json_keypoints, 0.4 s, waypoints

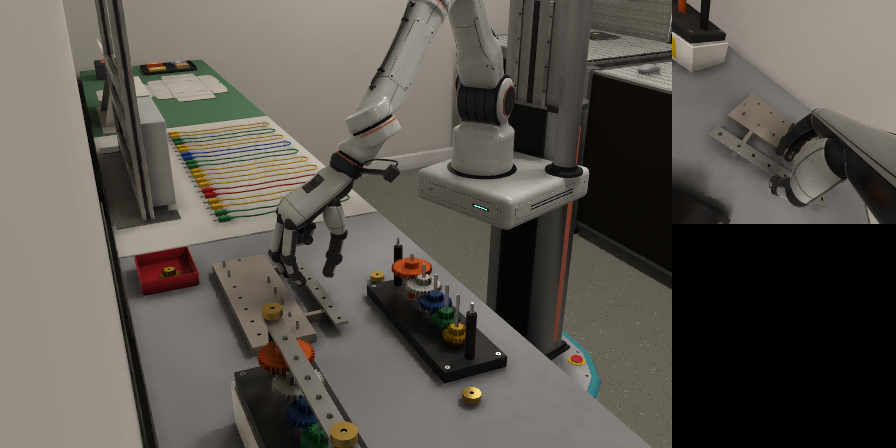R 695 138 853, 0 0 -100, 95 -31 0, 36, tips 21 38 176, 34 95 178, 9 95 178, -14 57 94, -31 55 85. Base. Camera 1369 1073 1452, -56 -72 -40, -78 63 -3
{"arm": {"points": [695.4, 137.5, 973.1, 668.4, 146.5, 853.2, 721.7, 129.1, 853.0], "thumb": [21.1, 37.8, 176.4], "index": [33.5, 95.2, 177.8], "middle": [8.7, 95.1, 177.9], "ring": [-14.0, 57.2, 94.0], "little": [-30.6, 55.2, 84.7]}, "base": [0.0, 0.0, 0.000]}

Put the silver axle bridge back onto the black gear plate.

{"arm": {"points": [697.3, 137.3, 950.8, 674.7, 144.9, 830.9, 719.3, 130.3, 830.7], "thumb": [21.6, 43.5, 175.9], "index": [33.5, 91.8, 177.8], "middle": [8.7, 89.9, 177.9], "ring": [-14.0, 56.7, 94.2], "little": [-29.6, 55.2, 84.7]}, "base": [-0.1, -0.1, 0.000]}
